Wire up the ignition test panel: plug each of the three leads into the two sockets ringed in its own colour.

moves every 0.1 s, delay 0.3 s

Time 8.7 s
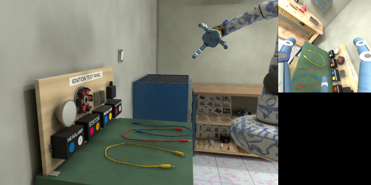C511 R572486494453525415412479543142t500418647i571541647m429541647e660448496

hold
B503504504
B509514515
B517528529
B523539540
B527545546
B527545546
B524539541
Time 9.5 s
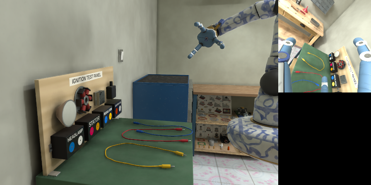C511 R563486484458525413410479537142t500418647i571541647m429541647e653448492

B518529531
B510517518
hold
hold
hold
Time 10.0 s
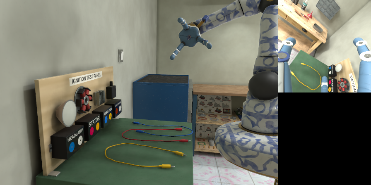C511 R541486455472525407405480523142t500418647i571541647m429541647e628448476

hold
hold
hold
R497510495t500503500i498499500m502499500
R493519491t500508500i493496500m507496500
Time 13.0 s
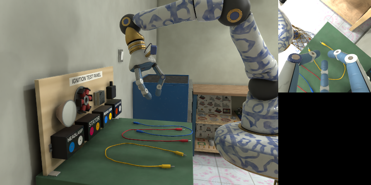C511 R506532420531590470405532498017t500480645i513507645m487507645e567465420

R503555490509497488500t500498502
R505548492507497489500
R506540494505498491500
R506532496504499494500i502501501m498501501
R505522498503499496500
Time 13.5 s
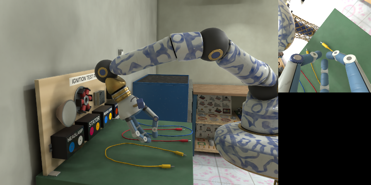C511 R505565413556582492418557501015t500483646i513508645m487508645e550491411

R503512499501499498500
R501504500500500499500
hold
hold
R511505502t500498500i502501500m498501500
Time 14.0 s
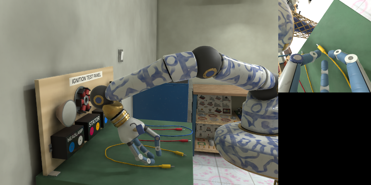C511 R508578411564577498423564502020t500482647i516509647m484509647e545504409

R521511504t500497500i503501500m497501500
R522512504
R516512503501499500500i502501500m498501500
R508511501
R503509500
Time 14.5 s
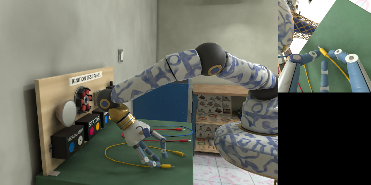C511 R514581412564577498423564502024t500480647i517510647m483510647e547502407

hold
R500503500
Ri501503501m499503501
Ri501504502m499504502
Rt500508500i492498501m508498501
Ri487495496m513495496
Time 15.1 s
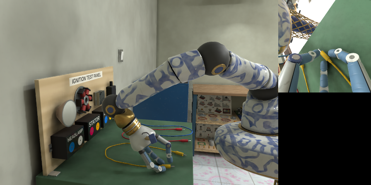C511 R516585413564577499423564502024t500479647i518508645m482508645e548501405

hold
Ri495499498m505499498
Ri495501499m505501499
Rt500501499i495502499
Ri494501499m506501499
hold
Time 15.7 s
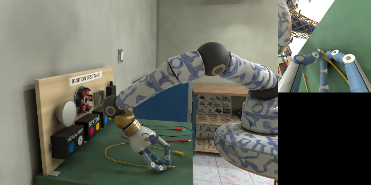C511 R517586413564577499423564502010t500486647i512505645m488504645e548502404

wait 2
Ri485493491m515493491
hold
Rm515494491
Rt500499501i486497493m514498493
Ri486498493m513499493
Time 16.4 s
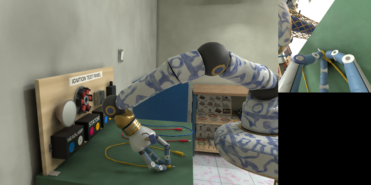C511 R516586413564577499423564502008t500487646i511503645m489503645e548502405

hold
Rt500501500
hold
hold
R500496500500495500500
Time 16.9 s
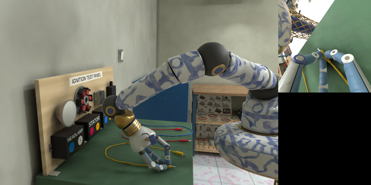C511 R517586413564577499423564502008t500486647i511502645m490501644e548502405

R500491500501490500500
R498487501502486500500
R497485503502482500500e508499490
R496484505502481500500
R495485505502481500500
R493487507502481501500
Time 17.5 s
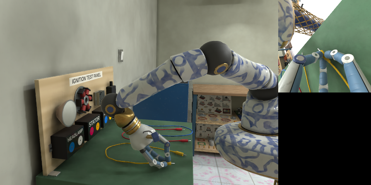C511 R516583413564577508424564493007t500487647i511502645m489502644e550501403

R492488508503480501500
R492489510503481501500
R492490510502481501500
R491492511502481501500
R491492511503480501500
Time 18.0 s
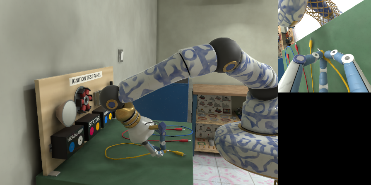C511 R513575417555576533430564468007t500487647i511502645m489502644e554499399

R491493511502480502500e513494489
R491494511502481502500e514493490
R490494511502481502500
R490495512502481502500
R490495512502481502500
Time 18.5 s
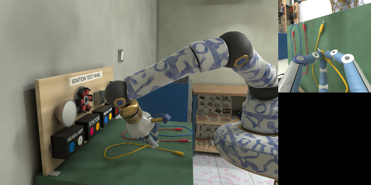C511 R507570424538576553444565448007t500487647i511502645m489502644e560495395

R490495512502481502500
R490496512501481503500
R491497512501481503500
R490496512501481503500
R490497512501481503500e515487498
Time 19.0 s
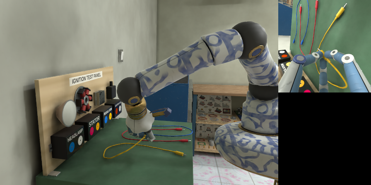C511 R501567431514575565464565433007t500487647i511502645m489502644e567489392

R490498512500481503500e514488499
R490497512500480503500
R490498513500481503500
R490498513500481503500
R489498512500481503500
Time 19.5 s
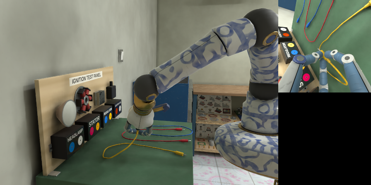C511 R494566438486574566487565425007t500487647i511502645m489502644e574481392

R489499512500481503500
R489500513500481502500
R489499513499481502500
R489499512499481503500
R488500512499481503500
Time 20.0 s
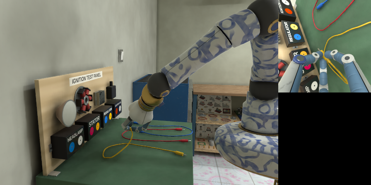C511 R487565445460572556512565425007t500487647i511502645m489502644e578474396

R488500512499481503500
R488501512498481503500
R487501512498481502500
R487501512498481502500
R487502511498481502500
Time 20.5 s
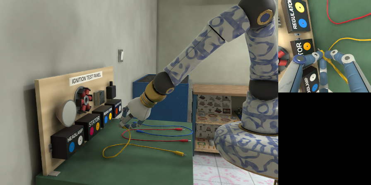C511 R480565451440571537535565433007t500487647i511502645m489502644e575468404

R487502510497481502500e482495537
R486502509497481502500e482498537
R487503508497481502500e482501533
R491503505498484501500e485503526
R494502504498488501500
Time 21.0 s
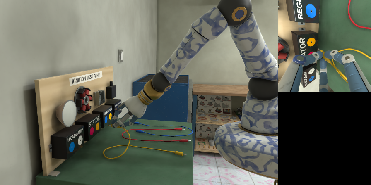C511 R473567456429570511555565447007t500487647i511502645m489502644e566465421

R496501502499493501500
hold
hold
hold
R497500503
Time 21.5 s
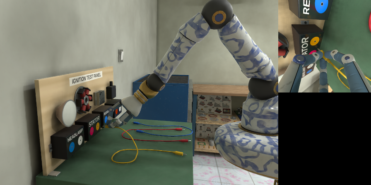C511 R468568459428568491566565461007t500487647i511502645m489502644e559466432

R494501506
R492502507500500501500
R493502507
R493501505
R492500503
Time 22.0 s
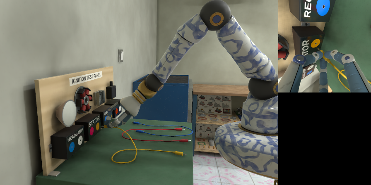C511 R466569461427568491566565462007t500487647i511502645m489502644e558467433

R492500502
R493499502
R493499502
R493499502
R494500501t500499500
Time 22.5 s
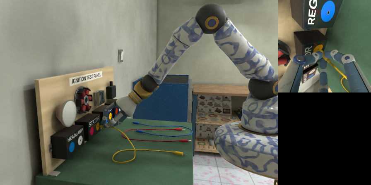C511 R462569462427568491565565462007t500487647i511502645m490502644e555470435

hold
hold
hold
R498500501500500501500i487496493m513496493
R500501500500501504500i494498497m506498497
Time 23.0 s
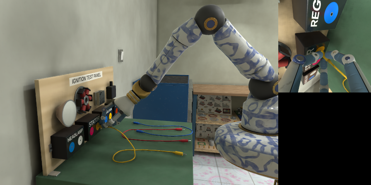C511 R460569463427568491565565462008t500486647i511504645m489504644e554471435

R501502499501503508500i500500501m500500501
R502503499503505512500t500499500i501501500m499501500
R502502500504507515500t500498500i501501500m499501500
R502503501504508516500t500497500i501501499m499501499
R502503501504507516500t500497500i501501499m499501499
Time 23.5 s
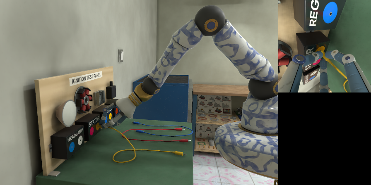C511 R461569462422562493559570461009t500486647i512504646m488504645e554472433

R503503501505507517500m499501500
R503504500505507517500i501501500m499501500
R502504500504507516500m500501500
R502503501503507515500
R501502501502504510500m501502500
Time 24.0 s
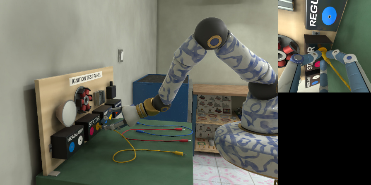C511 R461570462407537507531587461015t500483647i513505645m485505645e551483417

hold
Rm502502499
Rm503502499
R500501499t500503500i500502502m499506502
R501503498500501500500t500505500i498501502m498505502
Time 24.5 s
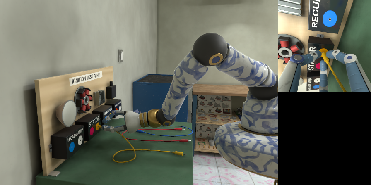C511 R461571462403520514513592462016t500482647i513505645m484505645e548495409

R501505497t500505500
R500503497t500505500i496499501
R500501498t500505500i495498500
Rt500500499i495497500
R499500499t500500499i495497499
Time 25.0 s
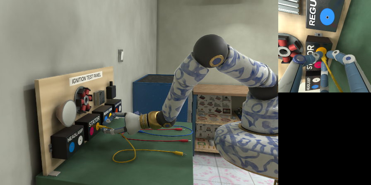C511 R462572461403520515513592462015t500487647i512507647m483510646e548496408

R499499499i495497499
R499498499t500508497i494497496m506497497
R497497500t500514494i486492491m514492493
R495498500t500515493i486491489m515492492
R493499501t500514493i483489488m515491492
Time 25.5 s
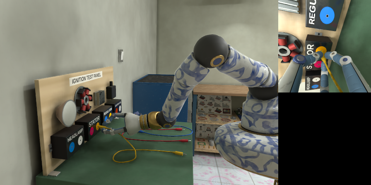C511 R462572461403520515513592462012t500487647i507504647m482510646e549496408

R489499502t500515491i481487485m518488489
R487499502t500517490i479486483m521486486
R485500502t500519488i476484480m524485484
R486500501t500521486i474483477m526484481
Rt500522485i473482475m527483480
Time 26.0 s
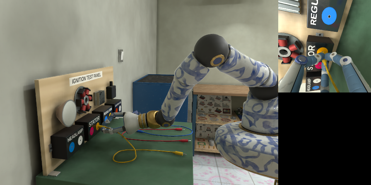C511 R460571461403520515513592462005t500492645i505505645m486509645e548496408

hold
Rt500522486i473483476
hold
R495501498
R498501497
R500501497
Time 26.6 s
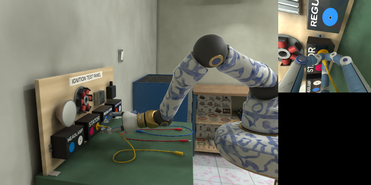C511 R459571462403520516513592462004t500493644i505504644m487510644e548496409

R500501497
R500500497
hold
hold
Rt500512493i485491490m514491492
R499501498t500501500i499500500m501500500
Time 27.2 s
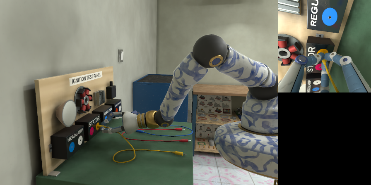C511 R459571462403520516512592462004t500492645i505504645m486509644e548496409

Rt500499500i501500500m499500500
R500499497t500499500i501501500m499501500
R506493498501500496500t500499499i501501499m499501499
R516486499501501492500t500498499i501501499m498501500
R529483505501503488500m498501500
R537484512501503485500t500495500i503502499
R539490518501503484500t500495501i506503501m499500501
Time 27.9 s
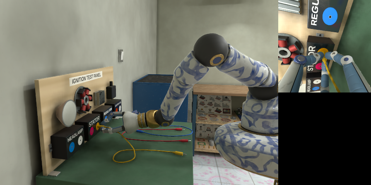C511 R460570461404522516515592463010t500489646i509506647m485510645e549494408

R539496521501504484500
R538501522502504484500t500497501m500499502
R538505524502504484500i503501501m502498501
R537508526501504484500m502498501
R536512526501504483500
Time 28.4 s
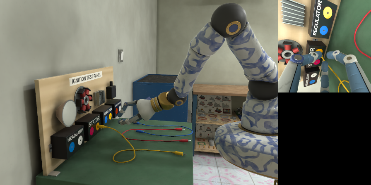C511 R480565468413545522535586463018t500484646i513508646m483511645e562473413

R533516524502504483500
R527518519502504484500
R518518513501503487500
R509516508500503490500
R504509504500502494500
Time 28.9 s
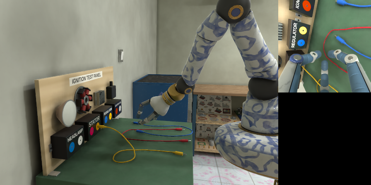C511 R500571482432567530557573462019t500482646i515509646m484509646e568463423

R501503501
hold
hold
R491506508500499500500
R483513515500498500500t500503499i495497498m505497498
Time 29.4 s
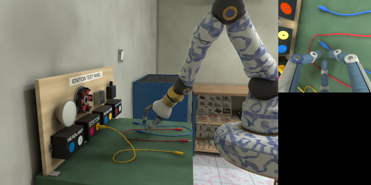C511 R506578486444576533565565461019t500482646i515509646m484509646e566463426

R482517516t500501500i499500500m501499500
R487515512500498500500t500504498i494497497m506497497
R493512507t500500501i501501501m499501501
R497509503
R500505500m497502502
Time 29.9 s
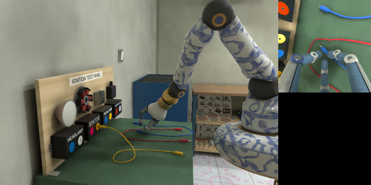C511 R500582491444577532566564462015t500484646i513507646m487507646e558469429

hold
Ri502503502m498503502
Ri503504502m498504502
Rt500503500i490496498m510496498
Ri485493491m515493491
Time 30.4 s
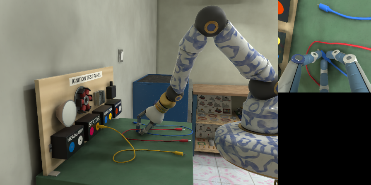C511 R498586493444576531567565463013t500484647i513506645m487506645e554472430

Rm515494491
Ri487497492m513497492
Rt500501499i488499494m512500494
Rt500502499
Rt500503498
hold
